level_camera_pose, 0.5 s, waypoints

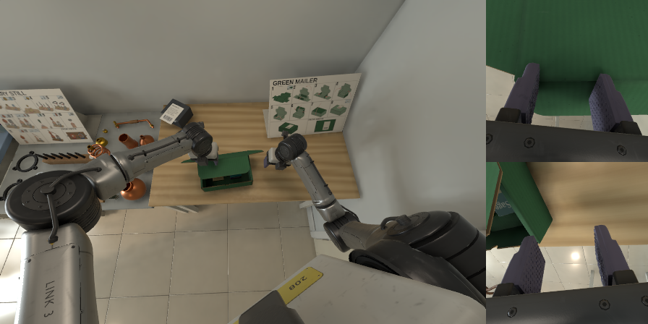R 129 720 272, -23 97 1, 97 23 -2, 54. L -136 654 264, 2 100 0, 100 -2 -3, 54. Base. Head -31 69. Camera 1656, 0 93 36, 100 0 0
R532680318477597501597523498054 L466663316502600500600498497054 B500500500 E500500

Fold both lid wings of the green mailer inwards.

R531677321475597501597525498054 L434661319514599499599486497054
